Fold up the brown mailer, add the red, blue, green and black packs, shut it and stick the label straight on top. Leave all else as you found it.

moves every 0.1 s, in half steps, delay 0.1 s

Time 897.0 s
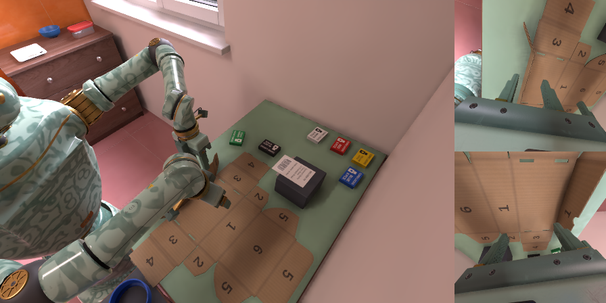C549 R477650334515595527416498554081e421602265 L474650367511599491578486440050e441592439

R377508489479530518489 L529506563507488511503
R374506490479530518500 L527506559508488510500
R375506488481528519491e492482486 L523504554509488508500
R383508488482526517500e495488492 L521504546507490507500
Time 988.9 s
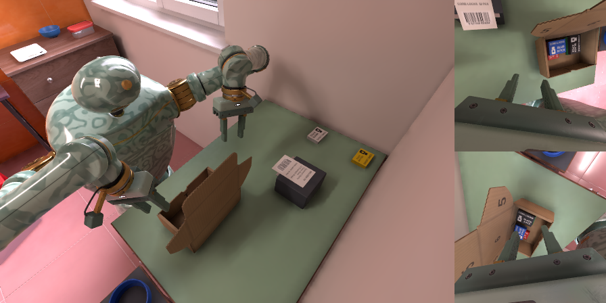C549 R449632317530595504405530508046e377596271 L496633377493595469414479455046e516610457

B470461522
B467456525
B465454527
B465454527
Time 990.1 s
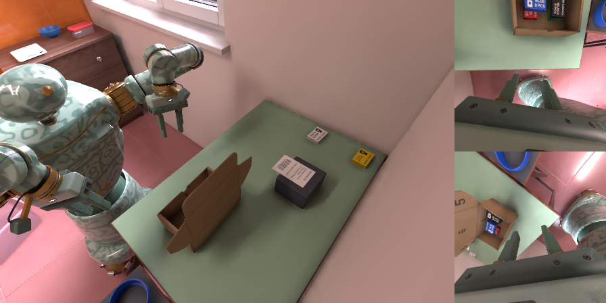C549 R415632317530595509405530493046e352596260 L451632384498595469422479441046e461610467

hold
hold
hold
hold
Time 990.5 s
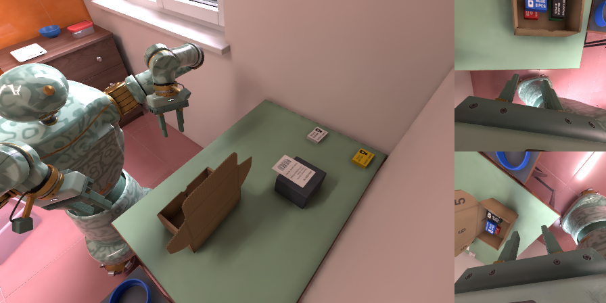C549 R415632318529595509405530493046e352596260 L451633384498595469422479441046e461610467

R516498489509510501500 L525498494498508499500
R535498477519522500500 L554498489497518498500
R557498465529536499500 L584500482497526498500
R569498458536544499500 L604498477495532497500
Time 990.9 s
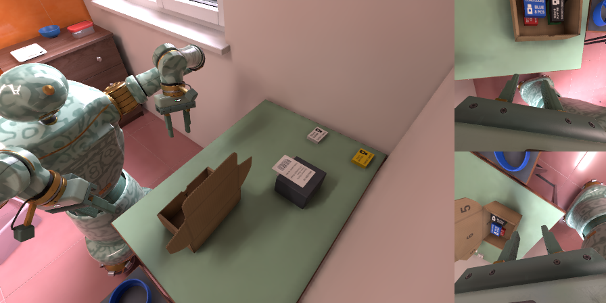C549 R422632313531594516405530510046e353600259 L461632382495594467416479451046e463612465

R577496452540548499500 L614498477494536494500
R582496448542550500500 L618498477494538494500
R585494447545554500500 L622498475494538494500
R585494447543554499500 L621496472494540494500
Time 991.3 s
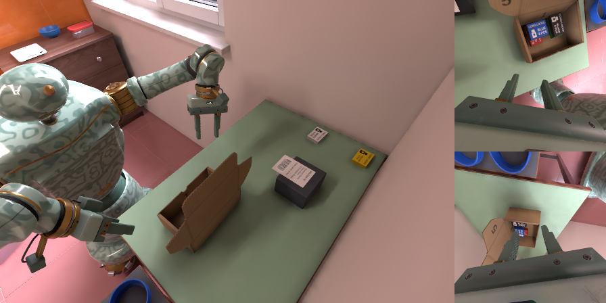C549 R438631303539587531416520551046e356608257 L486632377489593466405479476046e467616454

R578494450539548498500 L613488459495546490500
R571494455536544499500 L602478446496554483500
R555494464529534499500 L574466431500560477500
R539494475520526498500 L546458423503560473500
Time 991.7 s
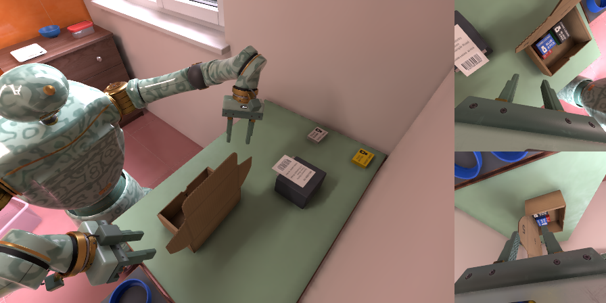C549 R453630293550578538436503577046e360614257 L506629367484594469402488513046e470612430

R519494488509514496500 L522458434503548476500
L511468452503534480500
L506482475503518488500
R501498503500500500500
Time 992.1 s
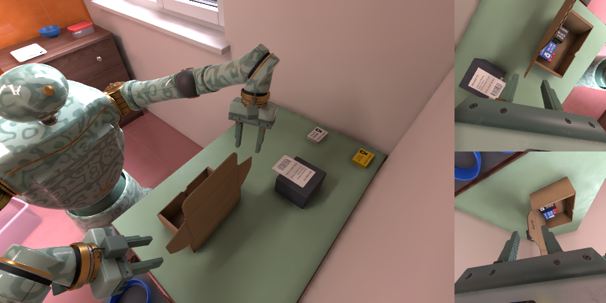C549 R456630291553575538441500581046e361615257 L510623357488596475408499538046e465604410

hold
R499498502
R499500502500500500497 L498500499498500499497
R508510510502500501500 L498514496502500501500
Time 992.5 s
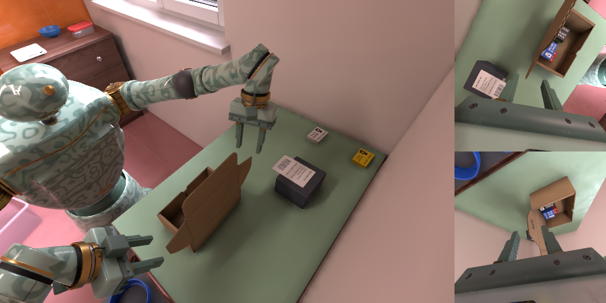C549 R456630291553576539441500581043e361615257 L510623356489596475408500539043e465604409

R519524519502500504497 L497532493502502504497
R527536524502500504500 L496548488502502504500
R531540526502500501497 L493552489501500503497
R526536523 L492544490
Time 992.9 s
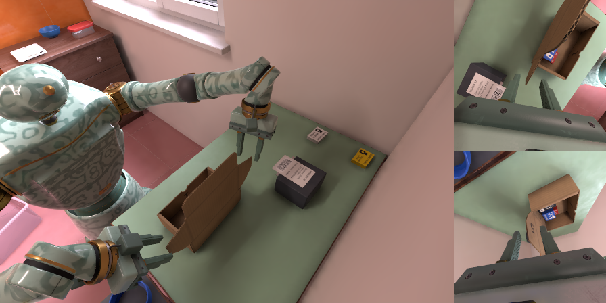C549 R461637296551576540441497581037e366618259 L509632354487596476408497539037e467610410

R518528516 L493532493500500500496
R508514510 L494516494
R502504504
hold
